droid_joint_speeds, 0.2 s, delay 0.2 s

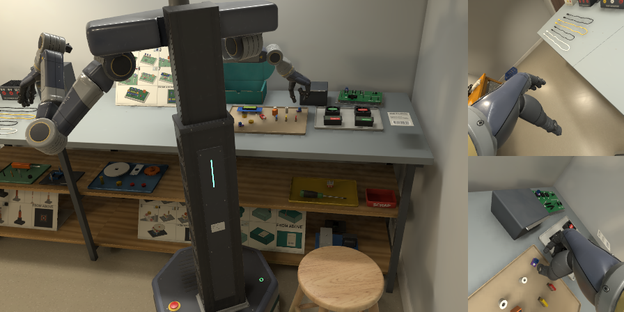R joints -18 71 107 118 -60 -48 -8, 251 -504 866, 0 0 -100, -15 -99 0, 16, tips 15 25 124, 15 69 125, 6 43 74, -10 40 66, -21 39 60. L joints -73 -59 125 131 48 -113 45, 273 471 1027, 0 0 -100, -58 -82 0, 96, tips 15 12 123, 21 -106 124, 4 -106 125, -13 -107 122, -28 -104 102. Torso joints 564. Base. Camera -1222 242 1545, 83 -25 -50, -32 -95 -6

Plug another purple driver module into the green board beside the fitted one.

[0.00, -0.03, 0.04, -0.02, 0.04, 0.02, 0.00, 0.84, 0.000, 0.000, 0.000, 0.000, 0.000, 0.000, 0.000, 0.000, 0.000, 0.000, 0.000, 0.000, 0.000, 0.000, 0.000, 0.00, 0.00, 0.00, 0.00, 0.00, 0.00, 0.00, 0.00, 0.000, 0.000, 0.000, 0.000, 0.000, 0.000, 0.000, 0.000, 0.000, 0.000, 0.000, 0.000, 0.000, 0.000, 0.000, 0.000, 0.000, 0.000, 0.00]
